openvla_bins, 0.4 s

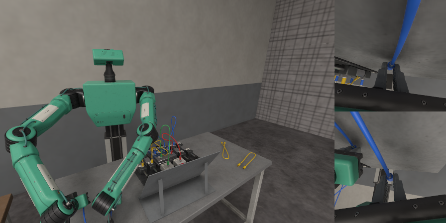R -392 409 730, -9 28 96, -91 36 -19, 12. L -288 457 833, -14 38 91, -99 4 -16, 12. Base. Camera 706, 1 -96 -29

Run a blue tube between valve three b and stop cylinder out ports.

107 103 116 107 119 134 0 128 69 112 127 125 125 0 128 128 128
